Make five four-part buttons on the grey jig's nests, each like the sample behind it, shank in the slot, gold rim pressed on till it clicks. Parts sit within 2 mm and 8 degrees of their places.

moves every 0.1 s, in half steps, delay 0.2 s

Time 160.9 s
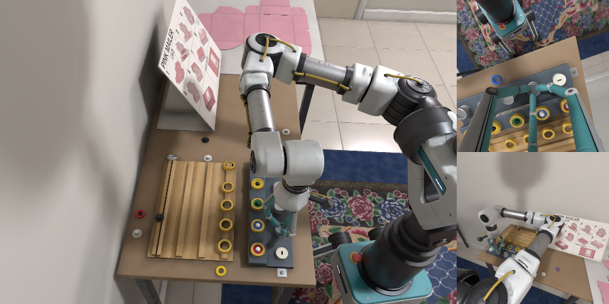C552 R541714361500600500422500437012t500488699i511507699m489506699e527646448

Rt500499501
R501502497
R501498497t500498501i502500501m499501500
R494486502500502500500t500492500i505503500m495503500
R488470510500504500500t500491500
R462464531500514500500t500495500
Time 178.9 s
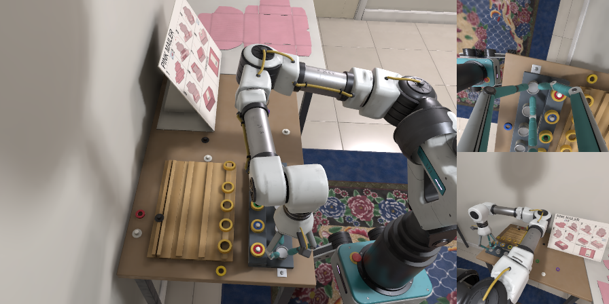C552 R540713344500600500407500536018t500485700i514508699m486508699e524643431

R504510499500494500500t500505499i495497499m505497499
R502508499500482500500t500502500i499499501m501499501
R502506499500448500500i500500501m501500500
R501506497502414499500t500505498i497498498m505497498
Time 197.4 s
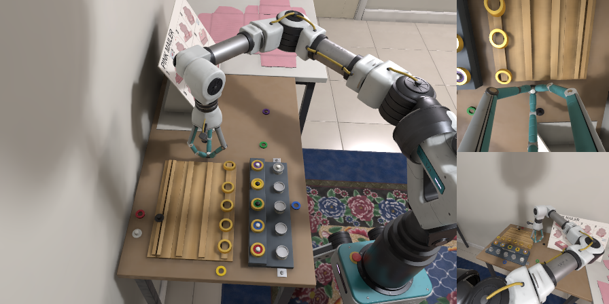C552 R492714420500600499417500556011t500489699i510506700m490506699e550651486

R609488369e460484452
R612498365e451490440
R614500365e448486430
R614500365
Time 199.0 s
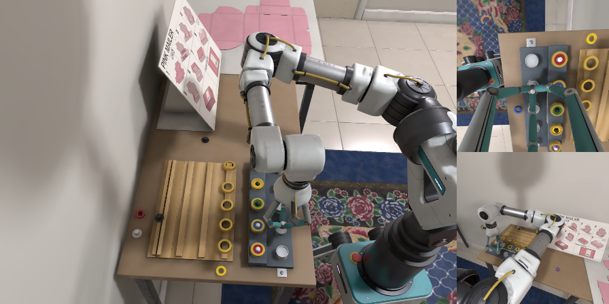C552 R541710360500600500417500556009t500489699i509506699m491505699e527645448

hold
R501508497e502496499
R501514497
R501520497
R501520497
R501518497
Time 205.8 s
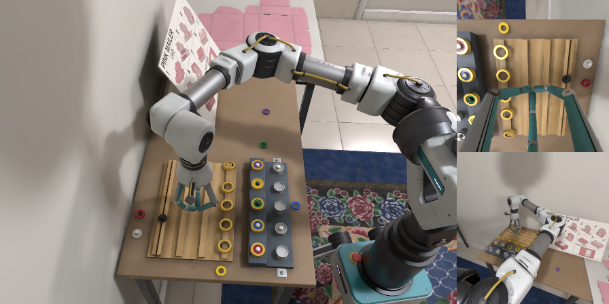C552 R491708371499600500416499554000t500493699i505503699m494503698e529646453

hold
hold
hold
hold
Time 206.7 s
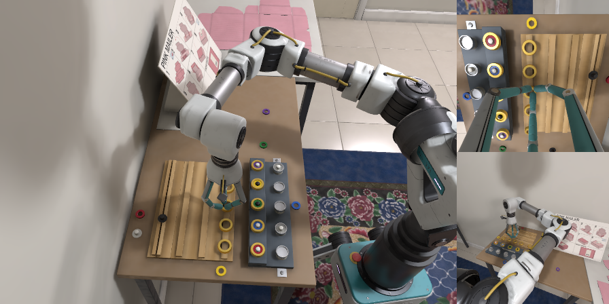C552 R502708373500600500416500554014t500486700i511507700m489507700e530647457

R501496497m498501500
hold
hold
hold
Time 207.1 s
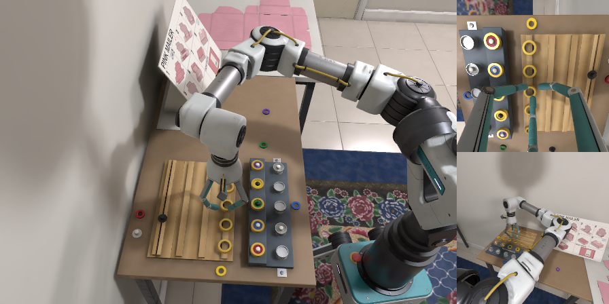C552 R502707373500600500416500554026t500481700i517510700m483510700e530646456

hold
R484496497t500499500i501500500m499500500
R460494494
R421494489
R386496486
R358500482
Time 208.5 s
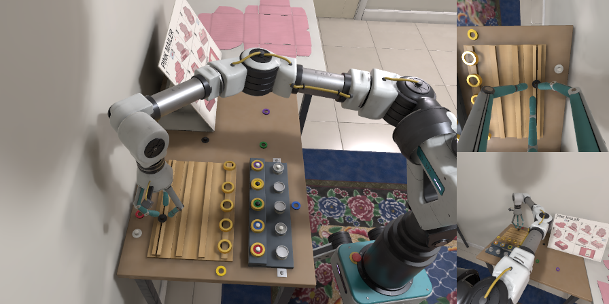C552 R461710368501600500416501554027t500480700i517510700m482510700e523648432

hold
hold
hold
hold
R504512499t500502499i498499499m502499499
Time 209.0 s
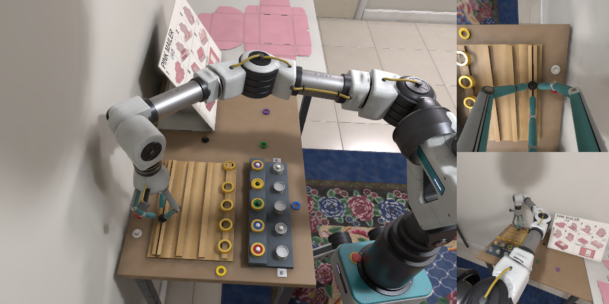C552 R460711368500600500416500554027t500480700i517510700m482510700e523648432

R504522499t500506498i492496497m508496497
R504532499t500502500i498499500m502499500
R504534499t500501500i498499500m502499500
R504530499t500504499i494497499m506497499
R502522499t500501500i499499500m501500500
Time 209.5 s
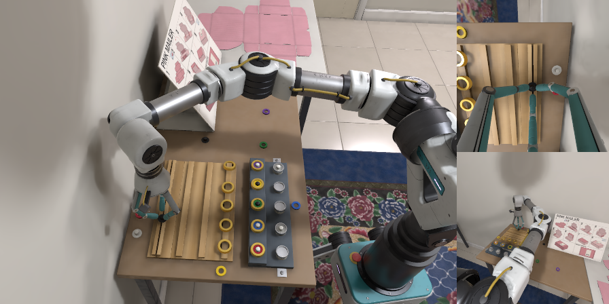C552 R460715368500600500416500554019t500483699i514508699m486508699e523650432

Rt500504500i495497499m505497499
Rt500498502i505502502m495502502
Rt500498501i504502501
Rt500498500i498499501m502499501
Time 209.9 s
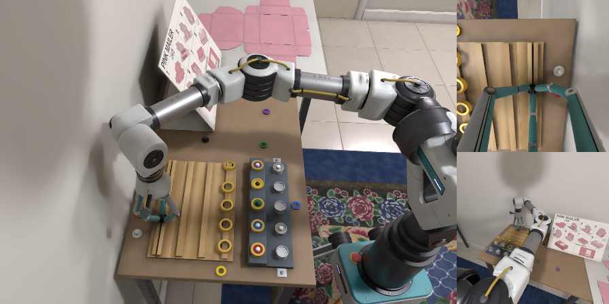C552 R460717368500600500416500554012t500486699i510506698m490506698e523651433

Ri496498500
hold
Rt500502500i497499499m503499499
Rt500506499i492496497m508496497
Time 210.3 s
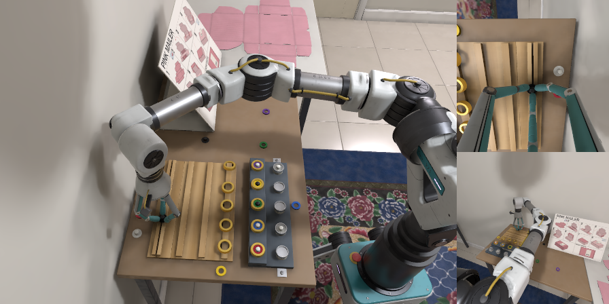C552 R460717368500600500416500554013t500484699i511506700m490505700e523651433

Rt500508498i490495496m510495496
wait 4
R504498499
R504492499
R508472499
R519454500
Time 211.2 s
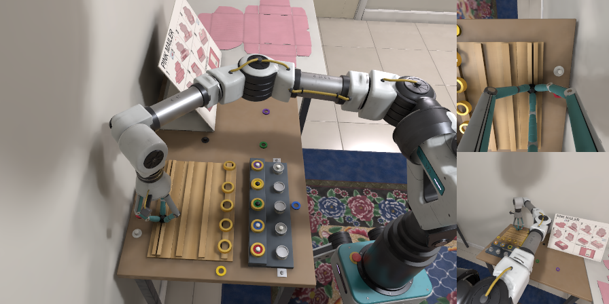C552 R461717368500600500416500554012t500486699i510506700m490506700e523651433

R558450505
R604458509
R641474516e523486591
R661486518e529488598
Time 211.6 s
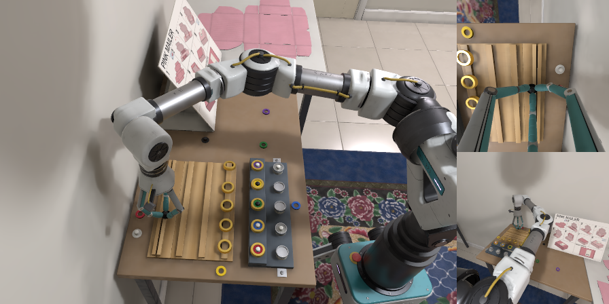C552 R467710369499600500416500554012t500486699i510506700m490506700e524648438

R670496519e529496590
R674500518e527504579
R676502518e527506571
R676502518e526504561
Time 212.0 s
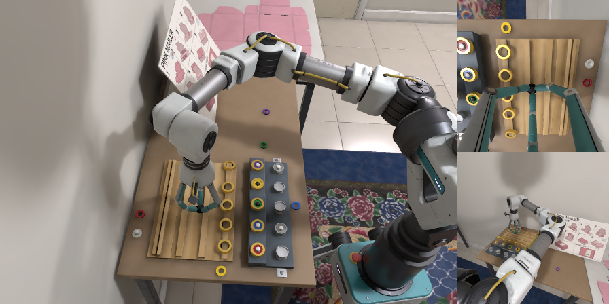C552 R493708371499600500416499554012t500486699i510506700m490506700e529646453

R676500518e525500553
R674502518e522498543
R660502516e519494532
R643504515
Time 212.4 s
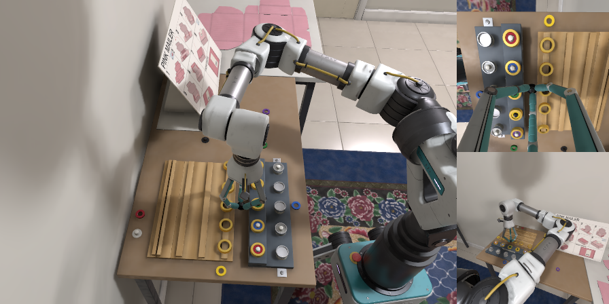C552 R520708375498600500416499554012t500486699i510506700m490506700e533646462

R606508510
R571514507
R540514502
hold
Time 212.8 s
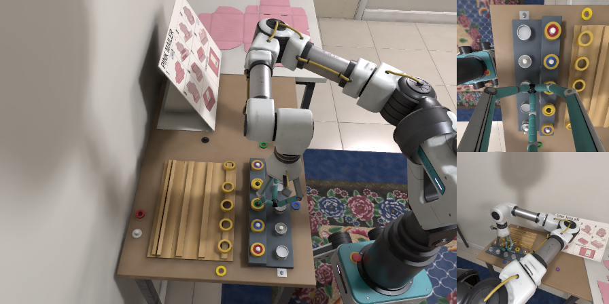C552 R539709377499600500416499554012t500486699i510506700m490506700e534646465

hold
R504502499
hold
hold
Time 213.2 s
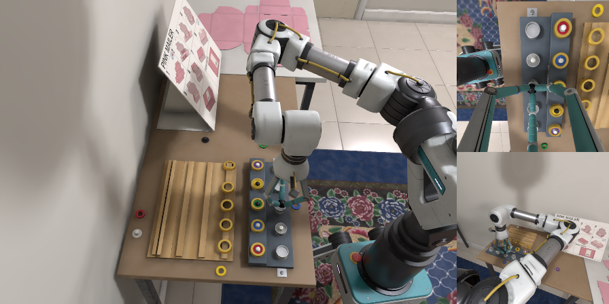C552 R541710377500600500416500554012t500486699i510506700m490506700e534646465

hold
R500508500
R499514503
R499520503
R501520502
R502518499
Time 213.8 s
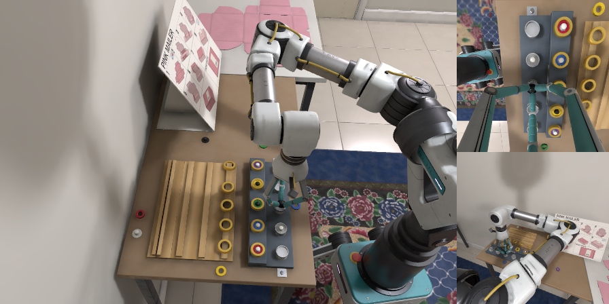C552 R541712377500600500416500554012t500486699i510506700m490506700e534647465

R502512499
Rt500504498i493496497m506497497
Rt500500499i500500499m500500499
Rt500497501i504502500m496503500
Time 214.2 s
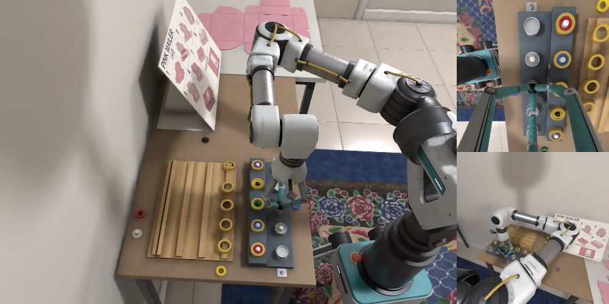C552 R541714378500600500416500554012t500486699i510506700m490506700e534649465

Ri505503500m495503500
hold
hold
R501500497
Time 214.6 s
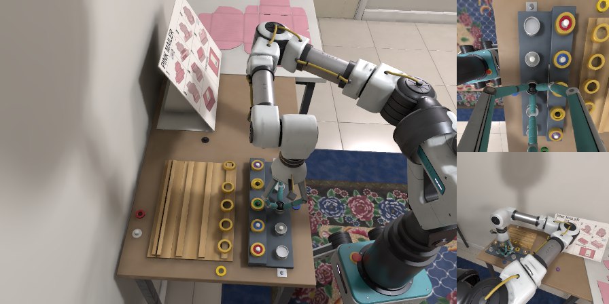C552 R541714378500600500416500554021t500483700i515508699m485508699e534649465

R504496499500498500500t500497500i502501500m498501500
R508480499500494500500t500492500i507504500m493504500
R518466503500484500500t500491499i507504500m493504500
R540466508500462500500t500494500
R563480513500440500500t500498500
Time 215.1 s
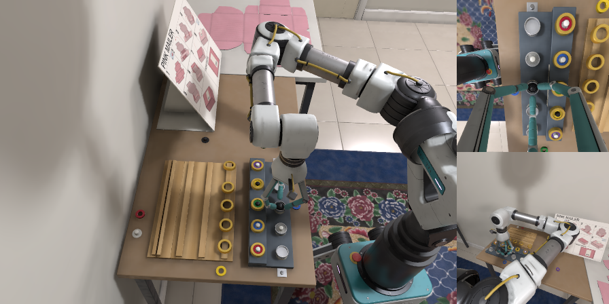C552 R541712378500600500415500552032t500477700i520511699m481511699e535648466

R573502517502430499500e506502513
R568520516502430499500
R550534511502446499500
R529538505500462500500
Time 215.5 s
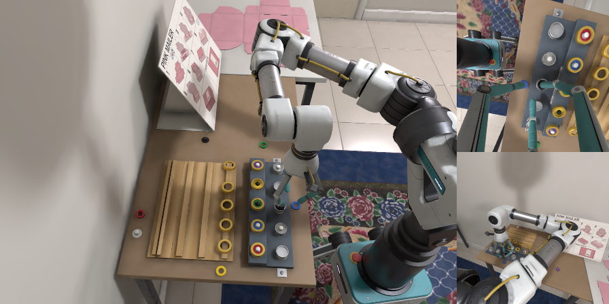C552 R550709380500600500403500524039t500473700i523513699m478513699e535647466

R513530502
R506518500500490500500
R504508499
hold
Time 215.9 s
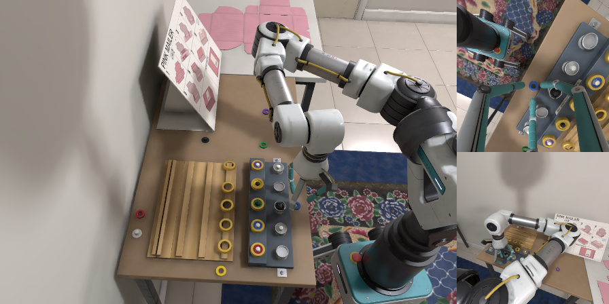C552 R555714381500600500400500504039t500473700i523513699m478513699e535650467

hold
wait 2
R501510497t500501500i499500500
R503518497
R503526497
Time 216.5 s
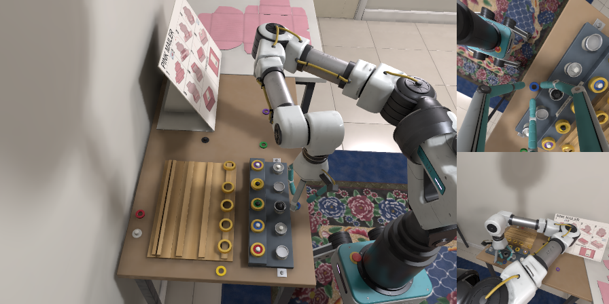C552 R555715381500600500400500503039t500474700i523513699m478513699e535650467

R503528497
R504526499
R502522499
R502518499
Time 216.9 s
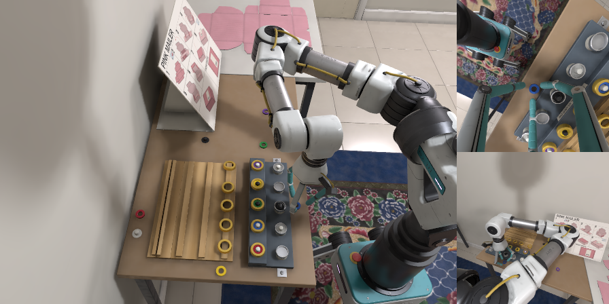C552 R555719381500600500400500503038t500474700i522513699m478513699e535653467

hold
R501508497
hold
hold
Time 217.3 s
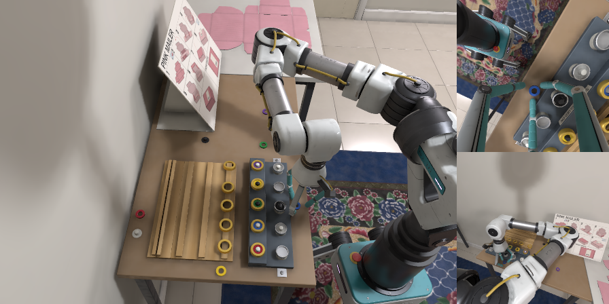C552 R555721381500600500400500503038t500474700i522513699m478513699e535654467

Rt500503500i498499500m502499500
Rt500509500i493496500m507496500
Rt500512500i490494500m510494500
Rt500502500i495497500m505497500
Rt500506498i492495497m508495497
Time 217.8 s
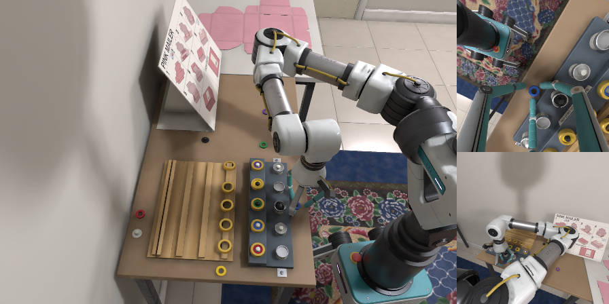C552 R555721381500600500400500503028t500480700i518510699m482510699e535654467

hold
Rt500508498i491496497m509496497
Rt500505499
Rt500504499i493497498
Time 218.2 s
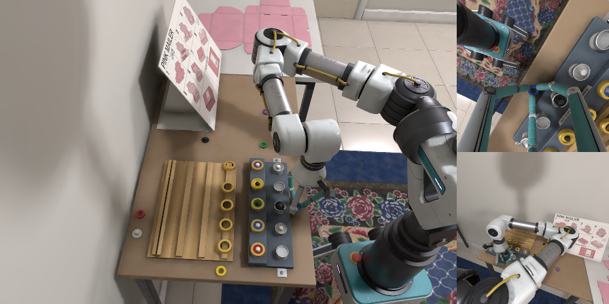C552 R555721381500600500400500503016t500486698i513507698m486506698e535654467

Rt500503499i491496498m509496498
Rt500504499i490495497m510496497
Rt500505498i489494496m511495496
Rt500506498i487494496m513494496
Rt500507497i486493495m514493495
Rt500509497i484492494m515493494
Rt500510497i483491494m517492494
R504500499t500511496i482491493m518491493
R502494499t500512495i480490492m520490492
R501472497t500513495i479489491m521490491
R497450490t500514495i478488491m522489491e501466497
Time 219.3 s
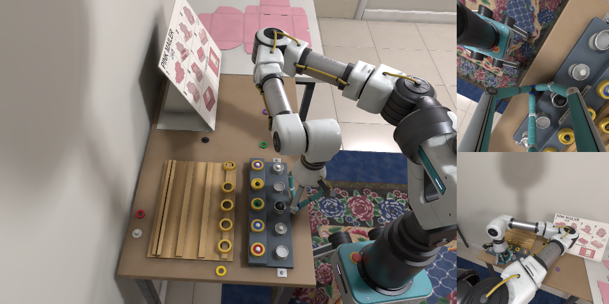C552 R555721381500600500400500503013t500490697i512506698m487506698e535654467

R477432461
R456432428
R437450402
R433472395
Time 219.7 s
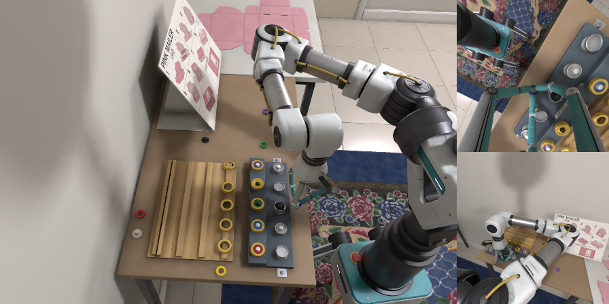C552 R553713378500600500400500503013t500490697i512506699m487506698e533648462

R445494413
R461504437
R478508465
hold
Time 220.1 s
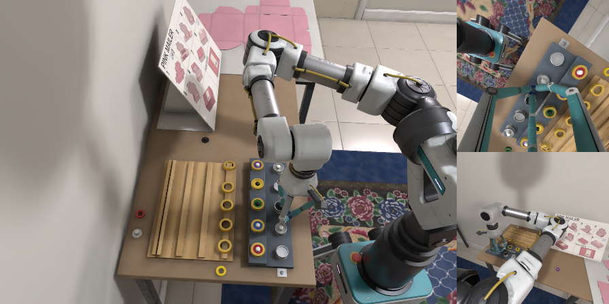C552 R543708363500600501400500503012t500490697i511507698m486506698e527647449

hold
hold
hold
hold
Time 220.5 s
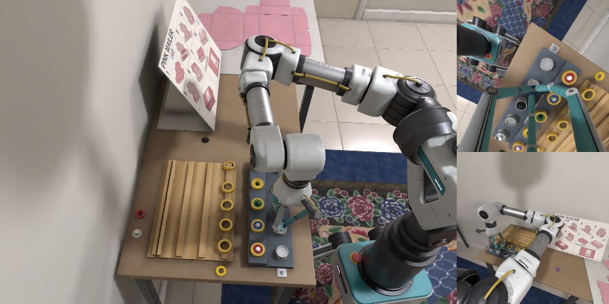C552 R540709361500600500400500503012t500490697i510507698m486505699e527647447

hold
R503508497
R503514495
R503520495
R501520496
R501520497
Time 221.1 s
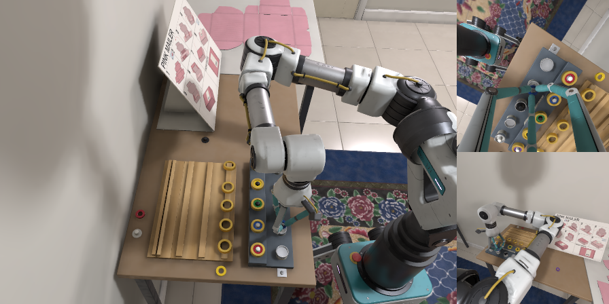C552 R541711360500600500400500503012t500490697i510507698m486505699e526648447

R502516499
R502514499
Rt500513495
Rt500508497i486491494m517493494
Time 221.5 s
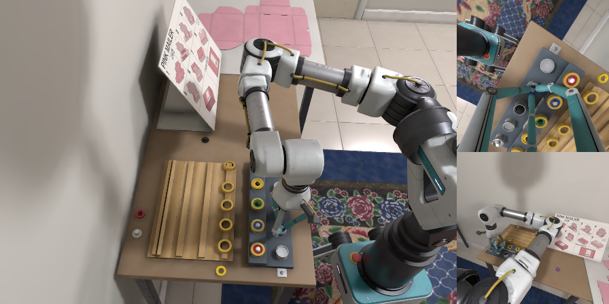C552 R540713360500600500400500503012t500490697i510507698m486505699e526649447

R502502499t500498500i498498498m506500498
Rt500492502i506502501m498504501
Rt500490502i507503501m496505501
Rt500492502i507504502
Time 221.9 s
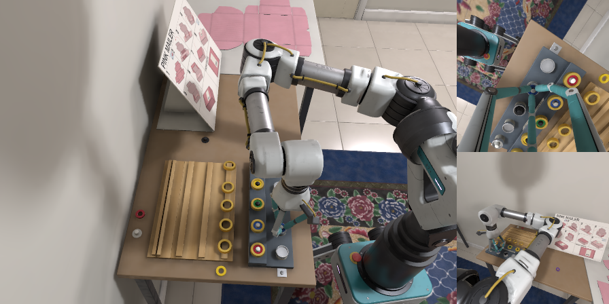C552 R540714360500600500400500503013t500487698i511506698m488506698e526650447

Rt500498501i503502501
hold
R502496499t500501500
R497482505500504500500i499500500e506482513
R489468518502510499500t500501500i498499500m501499500
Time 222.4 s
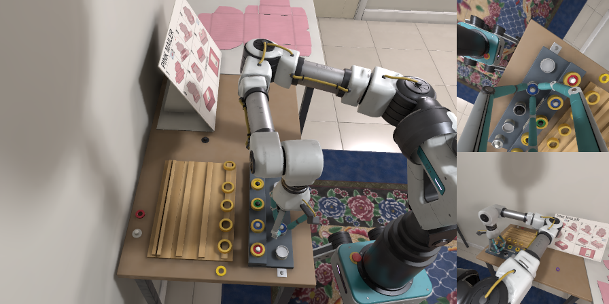C552 R540714360500600500400500503027t500480700i518510700m483510699e526649447

R466468551504524501500t500505498i494497498m505497498
R441476584506538500500t500501500i499499500m501500500
R421488613509556501500
R411496629509568503500
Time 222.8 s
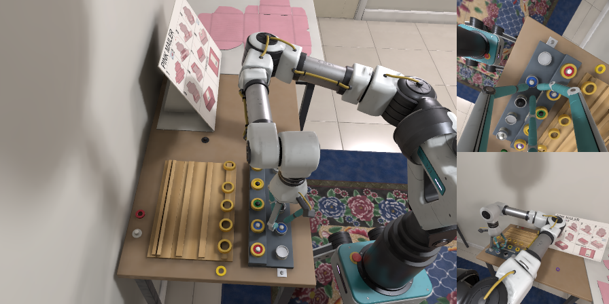C552 R536709367500600502401500513019t500484699i514508699m486508698e529646453

R407500635512578505500
R405500637514582506500e553496588
R405500637515586508500e552492578
R405500637516588510500
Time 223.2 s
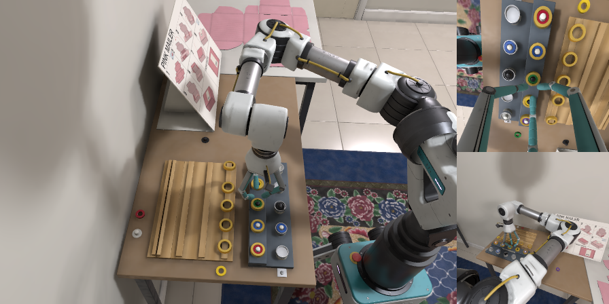C552 R521708388500600507414497551023t500482700i515509700m484509699e537647469

R405500635514588512500
R405502635514588512500
R405500635515584514500
R408500634515578514500
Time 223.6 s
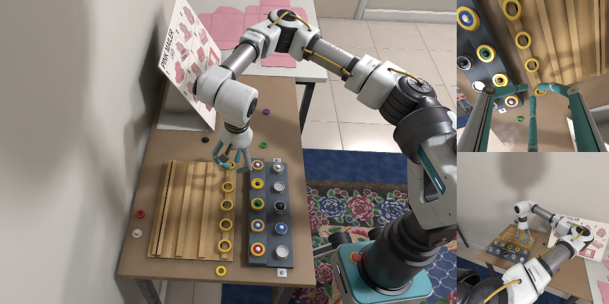C552 R505708410501599514448488584023t500482700i515509700m484509699e544646479

R414500626512564513500
R424504610510552512500e519498521
R445510583507536510500
R465516553506522506500
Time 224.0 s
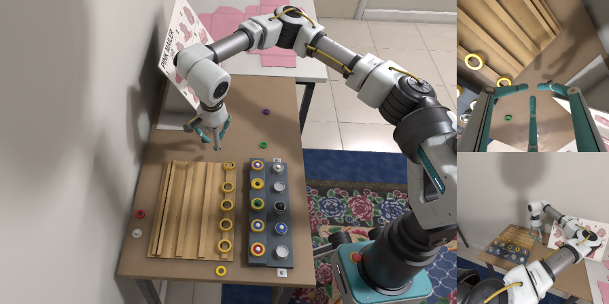C552 R491708431502598520484480597023t500482700i515509700m484509699e548647484

R483516526504512505500
hold
hold
hold
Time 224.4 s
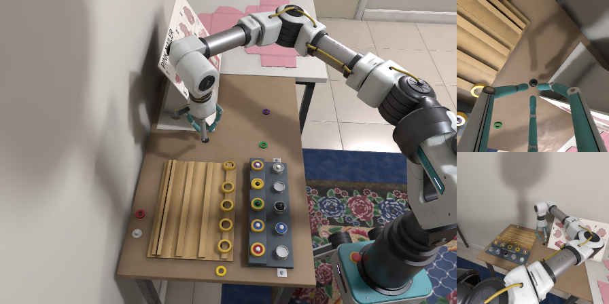C552 R486711438501598522495478597023t500482700i515509700m484509699e549647485

R502500499
hold
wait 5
R502506508t500505500i496498500m504498500
R503514516500498500500
